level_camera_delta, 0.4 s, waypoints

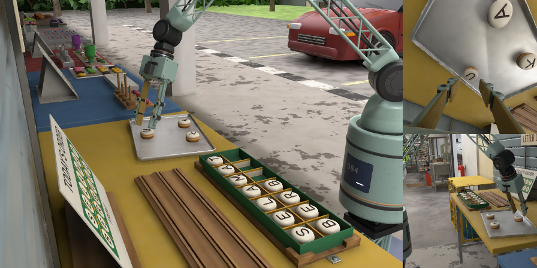R -214 467 1352, -25 90 -34, 80 0 -59, 61. Camera 532, 0 36 93, 100 1 0

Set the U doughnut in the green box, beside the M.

R501524499501500499500
